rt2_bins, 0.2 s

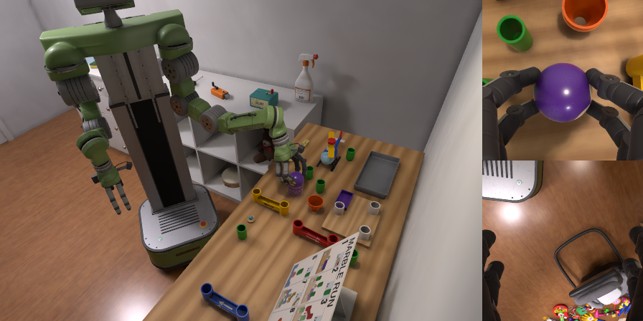R 351 -167 64, 1 2 -100, 99 14 1, 126, tips 18 -74 147, 18 74 147, -18 74 147, -18 -74 147. L 553 481 80, 39 19 -90, 44 -90 0, 42, tips 19 29 145, 18 -29 146, -18 -30 145, -18 31 146. Base. Camera 1263 63 858, -74 22 -64, 35 94 -8

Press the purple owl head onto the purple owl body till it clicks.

0 128 128 128 128 128 128 0 128 128 128 128 128 128 128 128 128 128 128 128 128 128 132 128 128 128 201 128 128 128 128 128 128 128 128 128 128 128 128 128 128 128
